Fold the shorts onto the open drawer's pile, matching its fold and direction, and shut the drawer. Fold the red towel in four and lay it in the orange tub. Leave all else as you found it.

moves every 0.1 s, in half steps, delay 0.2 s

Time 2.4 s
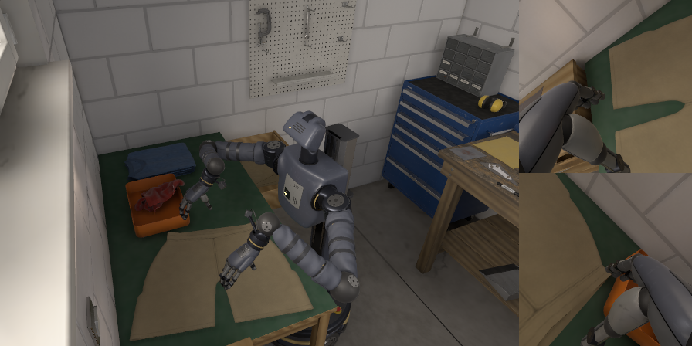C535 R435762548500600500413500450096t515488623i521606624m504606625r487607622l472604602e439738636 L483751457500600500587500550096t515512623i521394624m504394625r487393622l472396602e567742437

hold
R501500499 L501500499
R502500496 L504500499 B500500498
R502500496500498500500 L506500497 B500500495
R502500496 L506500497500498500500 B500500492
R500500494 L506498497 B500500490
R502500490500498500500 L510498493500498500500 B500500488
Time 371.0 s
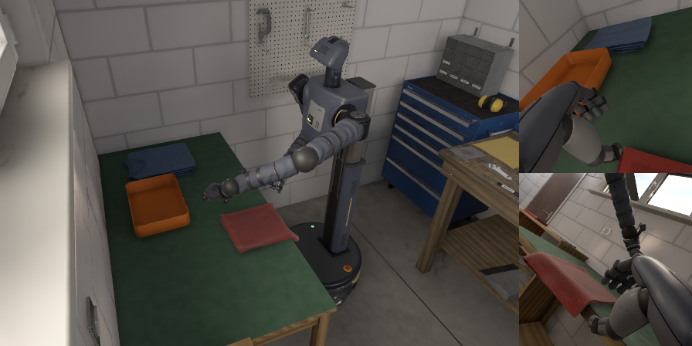C535 R524779612471564429476423441051t515514624i521579625m504579625r487580622l472582609e578750729 L455762571505594534584514448050t515486624i521421626m504421625r488420622l473418609e541684532

hold
hold
hold
hold
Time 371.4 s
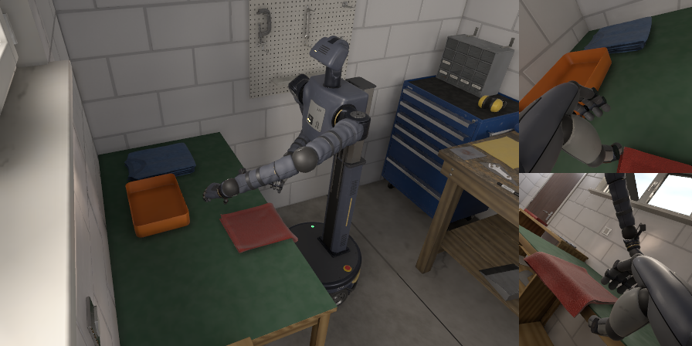C535 R524779612471564429476423441051t515514624i521579625m504579625r487580622l472582609e578750729 L455762571505594534584514448050t515486624i521421626m504421625r488420622l473418609e541684532

hold
hold
hold
hold
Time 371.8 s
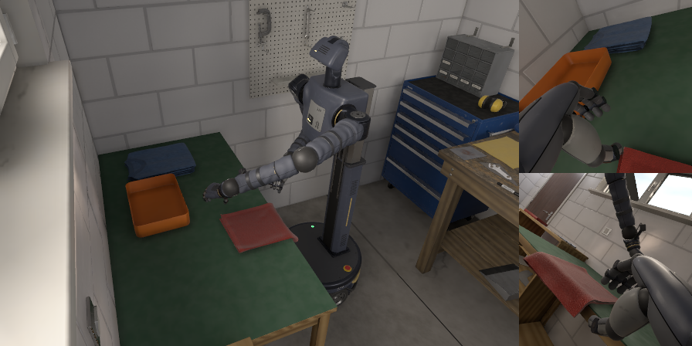C535 R524779612471564429476423441051t515514624i521579625m504579625r487580622l472582609e578750729 L455762571505594534584514448050t515486624i521421626m504421625r488420622l473418609e541684532

B494500500
B481500500
B466500500
L508492506499500501500 B453500500
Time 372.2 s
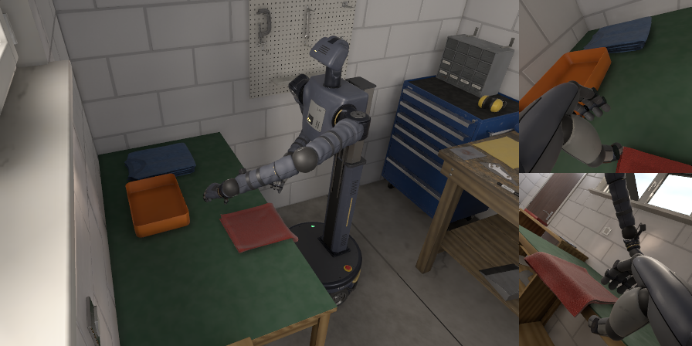C535 R525780612471564429476423441051t515514624i521579625m504579625r487580622l472582609e579750729 L456762571505594534584514448050t515486624i521421626m504421625r488420622l473418609e542684532

B445500500
B441500500
B442500501
B447500501
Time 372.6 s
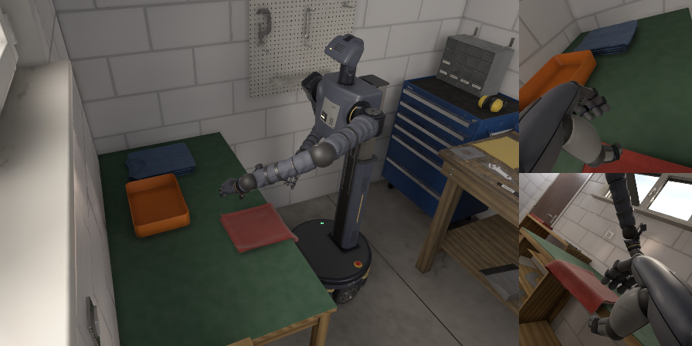C535 R544779621471564429476423441051t515514624i521579625m504579625r487580622l472582609e595750737 L476762580505594533584514448050t515486624i521421626m504421625r488420622l473418609e558684540

B457500500
B470500500
B486500500
L493506496
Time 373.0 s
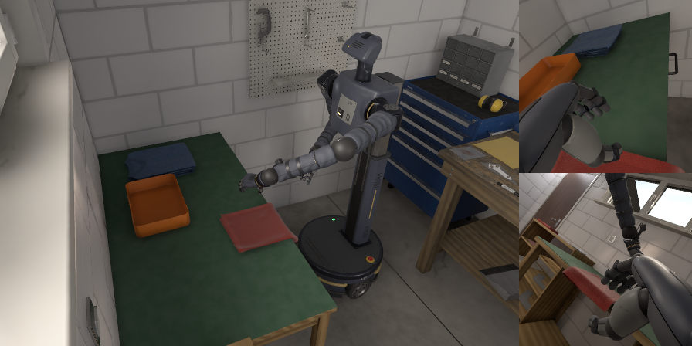C535 R563779630471564429476423441051t515514624i521579625m504579625r487580622l472582609e615750746 L495761589504594533584514448050t515486624i521421626m504421625r488420622l473418609e578684549

hold
hold
hold
hold
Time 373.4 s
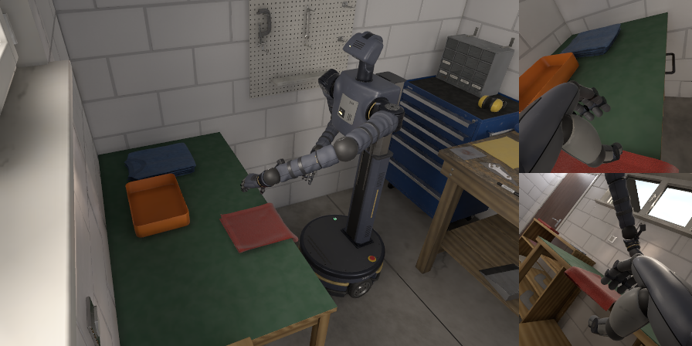C535 R564780630471564429476423441051t515514624i521579625m504579625r487580622l472582609e619750748 L495762589505594533585514448050t515486624i521421626m504421625r488420622l473418609e582684550

hold
hold
hold
Re491500505
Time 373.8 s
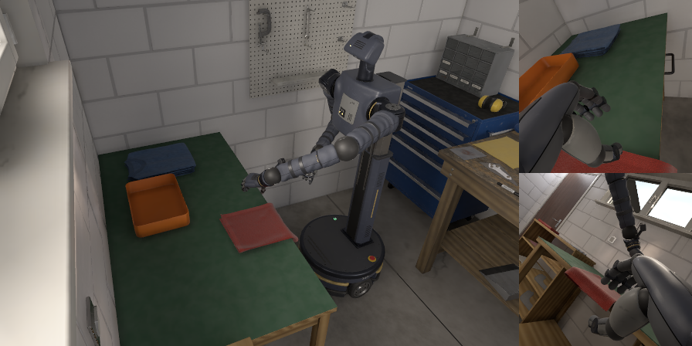C535 R565779630471564429476423441051t515514624i521579625m504579625r487580622l472582609e618750748 L496762589505594533584514448050t515486624i521421626m504421625r488420622l473418609e582684550

Re480500511
Re477502513
Re478502512
Re481500509
